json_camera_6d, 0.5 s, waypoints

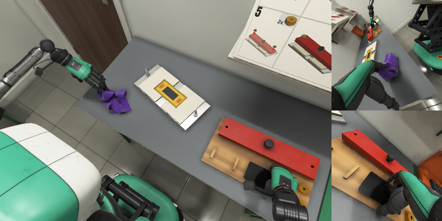R 365 249 690, 10 44 89, 50 -80 33, 53, tips 15 0 125, 15 93 126, 6 44 74, -10 40 66, -21 39 59. L -344 -118 882, 12 41 90, -89 -36 29, 96, tips 15 12 123, 22 -106 124, 4 -106 125, -13 -107 122, -28 -105 102. Base. Camera 783, -10 -44 -89
{"right": {"position": [0.365, 0.249, 0.690], "rotation": [-0.858, -0.416, 0.301, 0.504, -0.797, 0.333], "gripper": 0.053, "thumb": [0.015, 0.000, 0.125], "index": [0.015, 0.093, 0.126], "middle": [0.006, 0.044, 0.074], "ring": [-0.010, 0.040, 0.066], "little": [-0.021, 0.039, 0.059]}, "left": {"position": [-0.344, -0.118, 0.882], "rotation": [-0.443, 0.838, -0.319, -0.888, -0.361, 0.286], "gripper": 0.096, "thumb": [0.015, 0.012, 0.123], "index": [0.022, -0.106, 0.124], "middle": [0.004, -0.106, 0.125], "ring": [-0.013, -0.107, 0.122], "little": [-0.028, -0.105, 0.102]}, "base": [0.000, 0.000, 0.000]}

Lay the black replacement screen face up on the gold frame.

{"right": {"position": [0.365, 0.251, 0.692], "rotation": [-0.858, -0.416, 0.301, 0.504, -0.794, 0.340], "gripper": 0.035, "thumb": [0.015, 0.007, 0.125], "index": [0.016, 0.086, 0.126], "middle": [0.006, 0.044, 0.068], "ring": [-0.010, 0.040, 0.061], "little": [-0.020, 0.039, 0.056]}, "left": {"position": [-0.343, -0.118, 0.882], "rotation": [-0.444, 0.837, -0.320, -0.888, -0.361, 0.286], "gripper": 0.096, "thumb": [0.015, 0.013, 0.124], "index": [0.022, -0.106, 0.124], "middle": [0.004, -0.106, 0.125], "ring": [-0.013, -0.107, 0.122], "little": [-0.028, -0.105, 0.102]}, "base": [0.000, 0.000, 0.000]}
